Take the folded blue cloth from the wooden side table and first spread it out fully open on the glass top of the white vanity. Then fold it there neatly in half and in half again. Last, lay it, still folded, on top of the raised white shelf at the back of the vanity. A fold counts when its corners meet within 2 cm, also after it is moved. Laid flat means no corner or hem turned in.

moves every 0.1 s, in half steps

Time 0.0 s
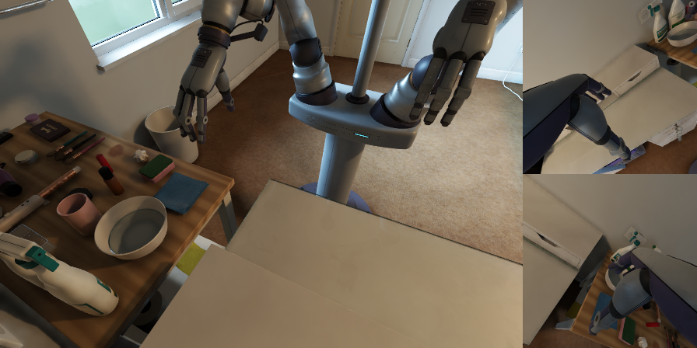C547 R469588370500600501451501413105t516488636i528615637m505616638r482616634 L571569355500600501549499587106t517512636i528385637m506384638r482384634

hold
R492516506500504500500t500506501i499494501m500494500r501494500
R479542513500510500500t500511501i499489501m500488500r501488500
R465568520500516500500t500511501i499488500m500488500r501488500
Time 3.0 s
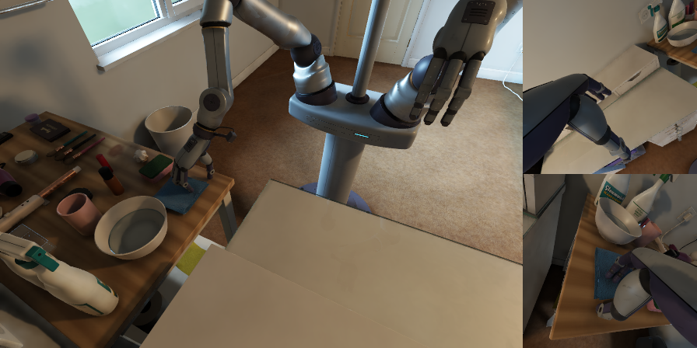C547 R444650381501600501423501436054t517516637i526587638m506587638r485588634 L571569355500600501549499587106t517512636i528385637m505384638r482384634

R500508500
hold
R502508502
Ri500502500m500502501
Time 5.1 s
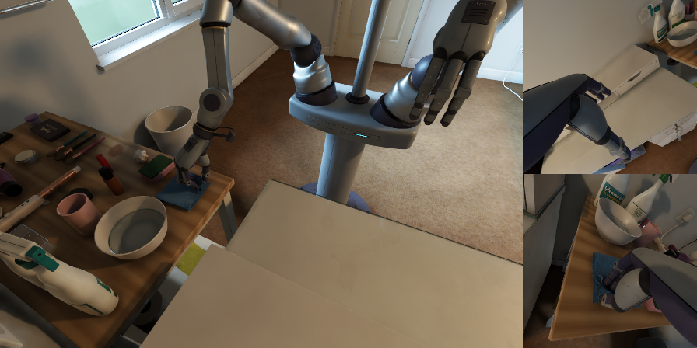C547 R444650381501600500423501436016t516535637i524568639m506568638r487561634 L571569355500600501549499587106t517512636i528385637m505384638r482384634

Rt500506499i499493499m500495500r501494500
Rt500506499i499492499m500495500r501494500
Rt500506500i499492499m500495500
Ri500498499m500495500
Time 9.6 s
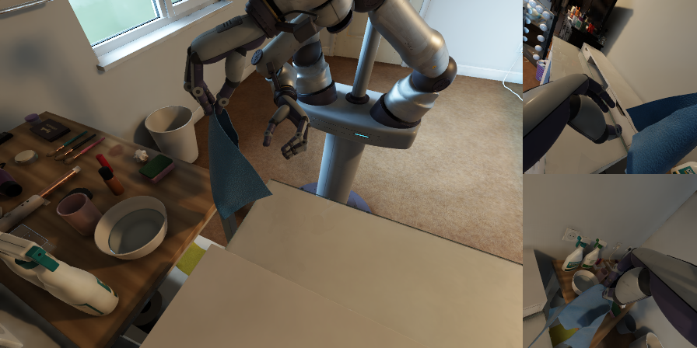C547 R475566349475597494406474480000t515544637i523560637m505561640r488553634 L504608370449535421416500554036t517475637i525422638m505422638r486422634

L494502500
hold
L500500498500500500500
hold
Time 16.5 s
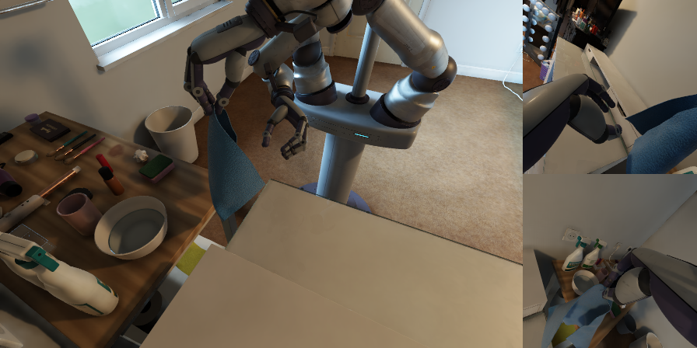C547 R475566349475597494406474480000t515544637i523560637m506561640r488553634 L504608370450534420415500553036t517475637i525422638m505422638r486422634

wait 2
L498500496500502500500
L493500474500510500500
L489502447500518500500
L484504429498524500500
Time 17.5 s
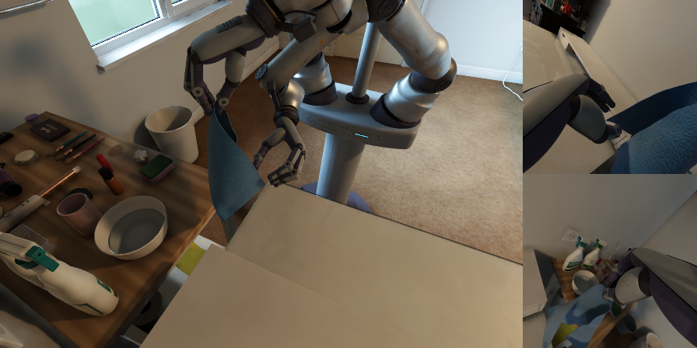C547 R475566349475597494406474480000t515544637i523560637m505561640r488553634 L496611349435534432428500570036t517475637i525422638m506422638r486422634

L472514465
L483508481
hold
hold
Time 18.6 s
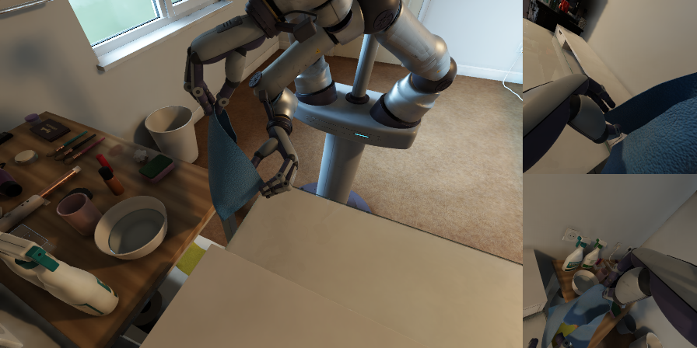C547 R475566349475597494406474480000t515544637i523560637m506561640r488553634 L492613345435534432428500569033t517473637i525424638m505424638r486424634

Lm500505500r500505500
Lt500496500i500505500m500505500r500505500
Lt500496500i500505500m500505500r500505500
Lt500496500i500505500m500505500r500505500
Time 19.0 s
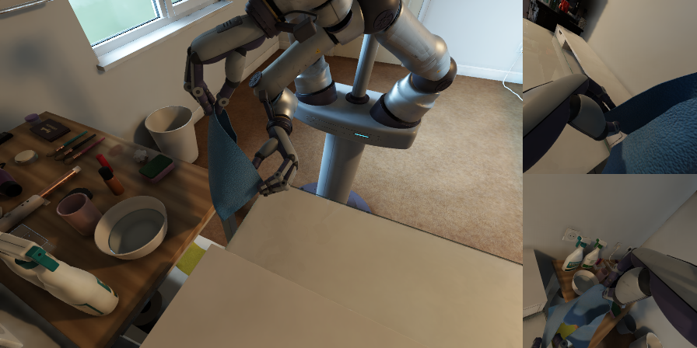C547 R475566349475597494406474480000t515544637i523560637m505561640r488553634 L492613345435534432428500569021t517468637i524430638m506431638r487430634

Lt499496500i500505500m500505500r500505500
Lt499496500i500505500m500505500r500505500
Lt500496500i500505500m500505500r500505500
Lt500495500i500505500m500505500r500505500
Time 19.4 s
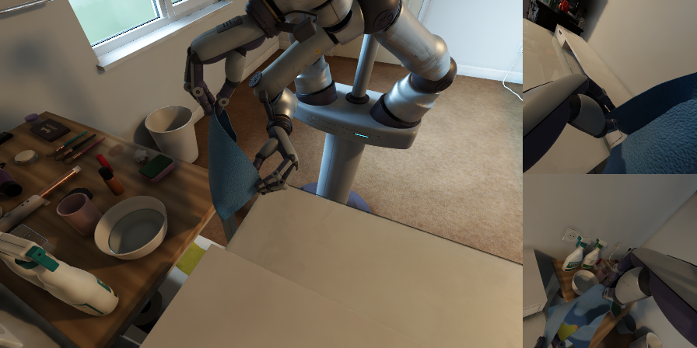C547 R475566349475597494406474480000t515544637i523560637m506561640r488553634 L492613345435534432428500569010t517463637i523437638m505437638r487437634

Lt500495500i500505500m500505500r500505500
Lt500495500i500505500m500505500r500506500
Lt500495500i500505500m500505500r500506500
Lt500495500i500505500m500505500r501506500
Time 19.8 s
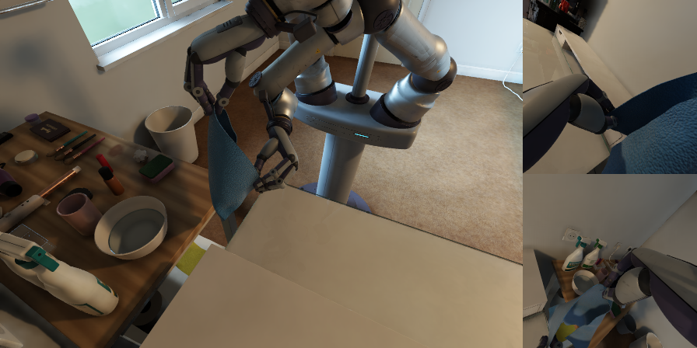C547 R475566349475597494406474480000t515544637i523560637m506561640r488553634 L492613345435534432428500569000t517459637i523442639m505443639r488444634

Lt500494500i499506499m500506500
Lt500496499i500503499m500502499
Lt501483494i499511496m500507496
Lt503472489i499517493m500511494
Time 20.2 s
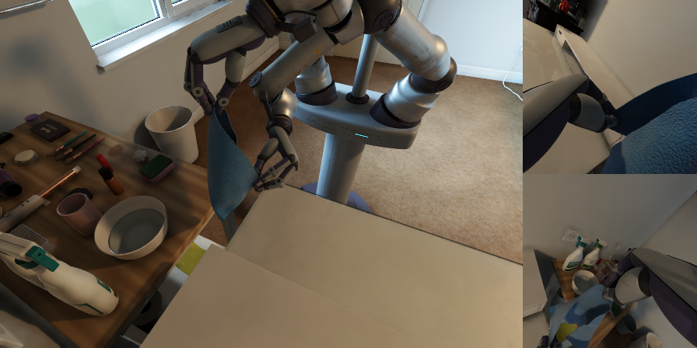C547 R475566349475597494406474480000t515544637i523560637m505561640r488553634 L492613345435534432428500569000t516458638i523443639m505444639r488447634

Lt504465484i498522490m500513493
hold
hold
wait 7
R502500498 L502500498
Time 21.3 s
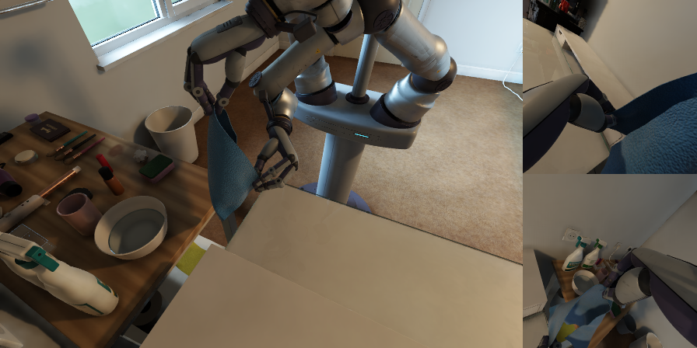C547 R475566349475597494406474480000t515544637i523560637m505561640r488553634 L492613345435534432428500569000t516458638i523444638m505444639r488447634

R507506486500492504500 L513502483500502500500
R512512471500484508500 L524504463500506500500
R516518459498480508500 L533506446500516500500
R518520455498478508500 L539506438498526500500
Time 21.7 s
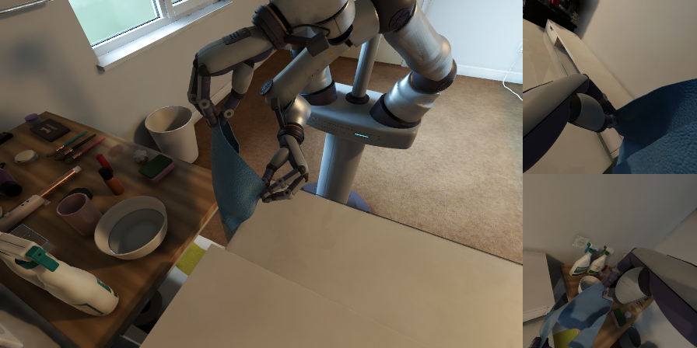C547 R477569342471595490410469469000t515544637i523560637m506561640r488553634 L498613336429534438434500575000t516457638i523444638m505444639r488447634

R518524453498476508500 L543508434500532502500
R518526453498472508500 L543506434504536502500t504466485
R514520463498472508500 L543500442508538504500i498521491
R509514474496472506500 L540492452508540504500
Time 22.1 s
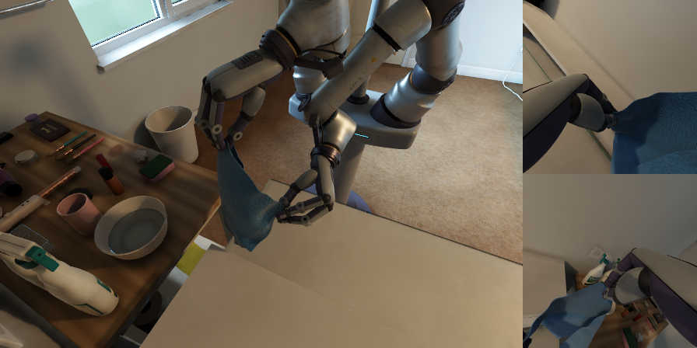C547 R481574333468593483420464452000t515544637i523560637m505561640r488553634 L506614323414533461458495590000t516457637i523443639m506443639r488447634

R505512482496472504500 L538484460508542504500
R503510486498472504500 L538480462508542502500
R505510486498472504500 L536476462506540498500
R505510486498472502500 L534472460504538494500
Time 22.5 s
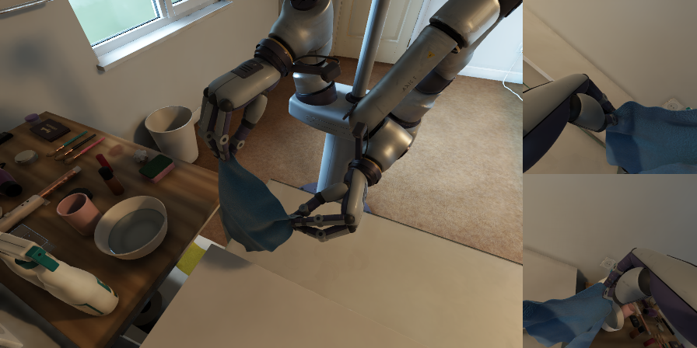C547 R482576329470592475433460437000t515544637i523560637m505561640r488553634 L513610316406534491487490599000t516457637i523444638m505443640r488447634

R503512486498474500500 L534468458501538488500
R503510486498476500500 L534466460495536484500
R505512486498476500500 L532464462491530476500
R505514484498476500500 L528462461486528469500
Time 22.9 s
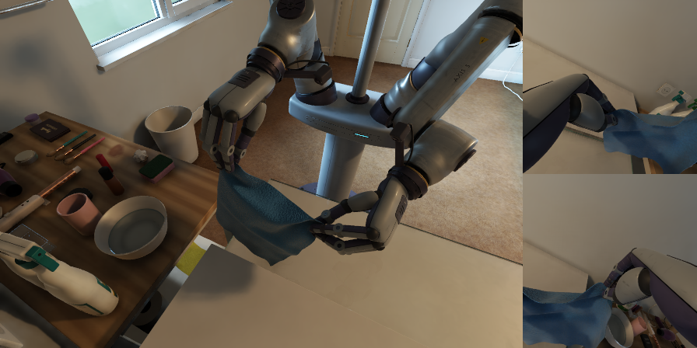C547 R483579326475591468446460426000t515544637i523560637m505561640r488553634 L521603309413548513511493599000t516457637i523444638m505443640r488447634

R503512484498480498500 L522462465480524463500
R503514482498482498500 L522464467476520459500
R503514484498486500500 L517462471472514457500
R505514484498488500500 L515466473472508459500
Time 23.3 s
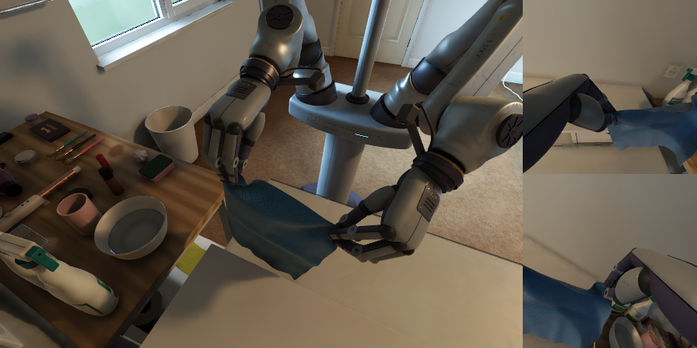C547 R484582322480591465455459420000t515544637i523560637m506561640r488553634 L526597302435575513524505597000t515456637i523445638m505442640r488447634

R503510488 L509474480478504469500
R501508490 L505484488485504479500
R502504494500498500500 L502490492489502485500
R502504494 L500490492489500487500
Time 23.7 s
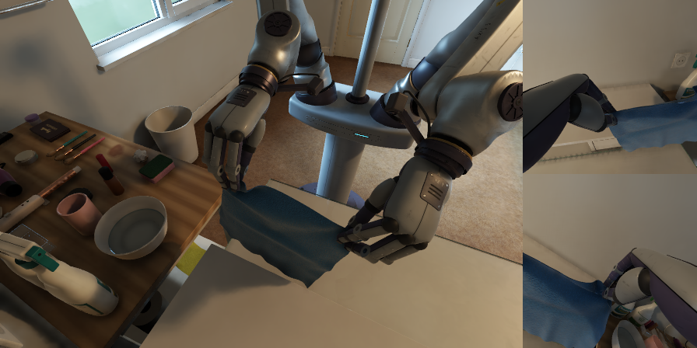C547 R485584320481591464457459419000t515544637i523560637m506561640r488553634 L528594299448585505528511595000t515456637i523445638m505442640r488447634

R502504494 L500492494489500489500
R502506494 L502494494489500489500
R502506492 L504490492481500483500
R503510486 L507486488471498473500
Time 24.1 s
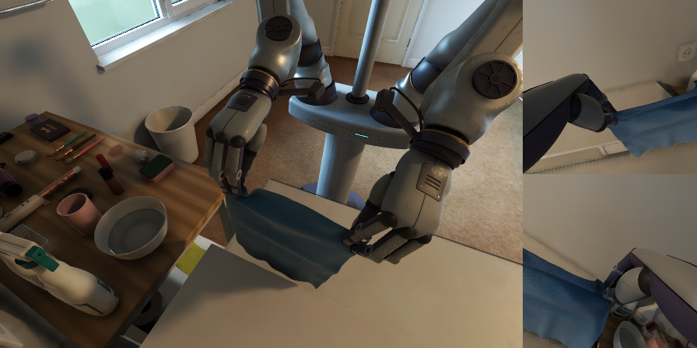C547 R485585319481591464457459419000t515544637i523560637m506561640r488553634 L529592297459591494530519594000t515456637i523445638m505442640r488447634

R505514482 L507482484466498468500
R505514484 L503484484465500470500
R505512486 L503486486465500474500
R503506490 L502488492467500478500
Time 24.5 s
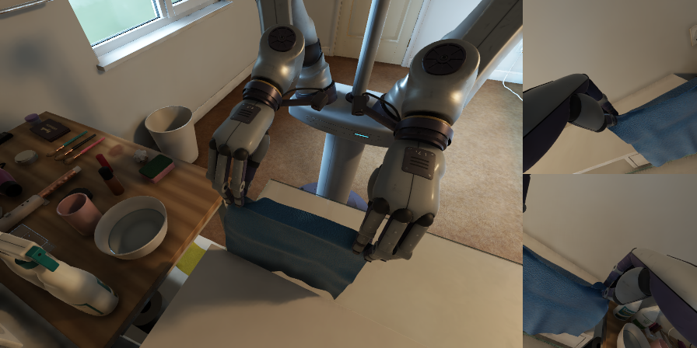C547 R486588315481591464457459419000t515545637i523560637m505561640r488553634 L531589293479593470535536587000t514456637i523446638m505442640r488447634

R502506492 L502492494475500485500
hold
hold
hold
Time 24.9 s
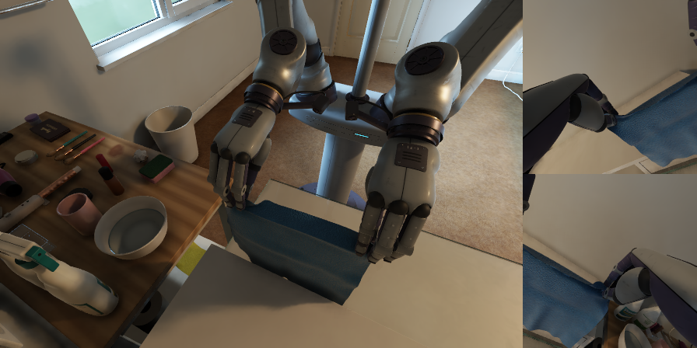C547 R487588314481591464457459419000t515545637i523560637m506561640r488553634 L531588292483591463537541584000t514456637i523446638m505442640r488447634

hold
hold
L500498500
hold
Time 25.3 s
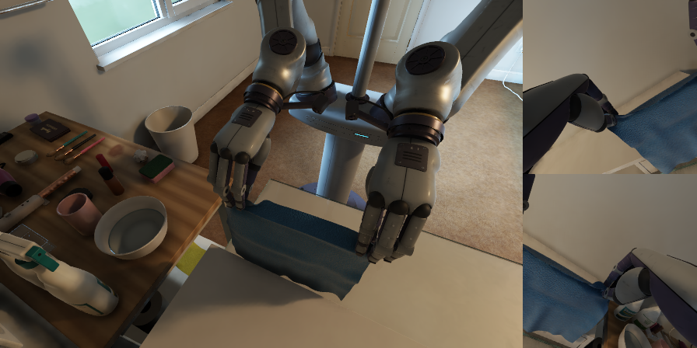C547 R487588314481591464457459419000t515545637i523560637m505561640r488553634 L531588292483591463537541584000t514456637i523446638m506442640r488447634

hold
hold
hold
hold
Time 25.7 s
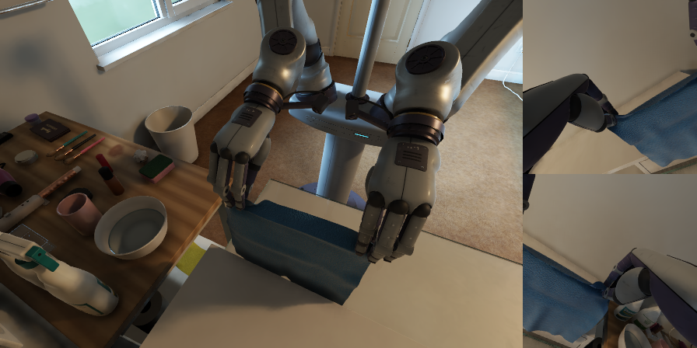C547 R487588315481591464457459419000t515545637i523560637m506561640r488553634 L531588292483591463537541584000t514456637i523446638m505442640r488447634

hold
hold
hold
hold
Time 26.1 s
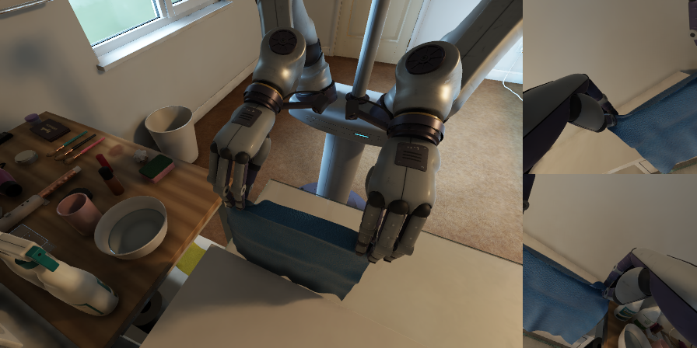C547 R487588315481591464457459419000t515545637i523560637m506561640r488553634 L531588292483591463537541584000t514456637i523446638m506442640r488447634

hold
hold
hold
hold
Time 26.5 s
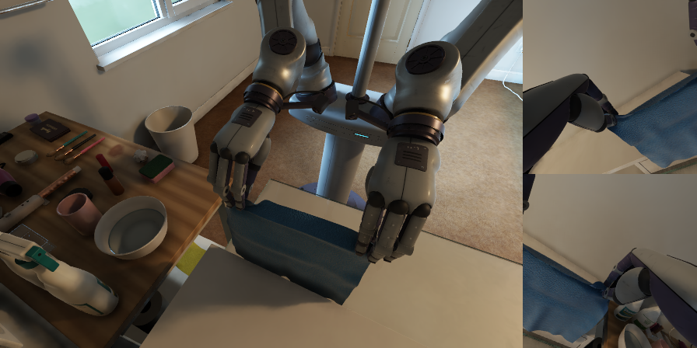C547 R487588314481591464457459419000t515545637i523560637m506561640r488553634 L531588292483591463537541584000t514456637i523446638m505442640r488447634

hold
hold
hold
hold
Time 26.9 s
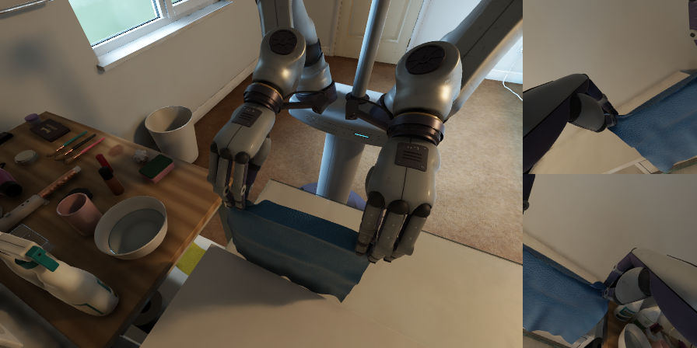C547 R487588314481591464457459419000t515545637i523560637m505561640r488553634 L531588292483591463537541584000t514456637i523446638m506442640r488447634

hold
R500526502 L502526500
R502550508 L504550506
R513562529504500498500 L515560527504500498500
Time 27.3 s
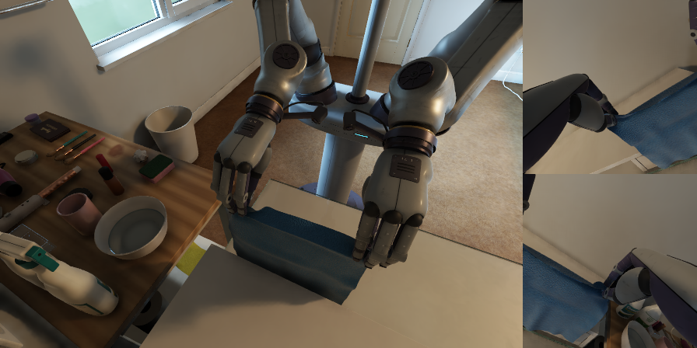C547 R487595316481591464457459419000t515545637i523560637m505561640r488553634 L532595293484592463537540584000t514457637i523446638m505442640r488447634

R525558551508500496500 L527558551506500496500
R533554566510500495500 L535556566510500495500
R534556572512500493500 L537554570512500495500
R534564572512500493500 L537562570512502495500
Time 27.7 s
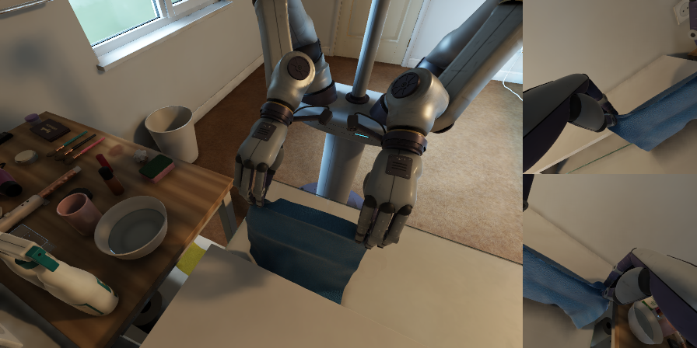C547 R494607330485594471456467417000t515545637i523560637m506561640r488553634 L539607308486594470538533586000t514456637i523446638m506442640r488447634

R533572566514500493500 L533572564514502493500
R531578564516500493500 L533580562516500493500
R531580562514500493500 L531580560514500493500
R531582560514500493500 L531580560514500493500
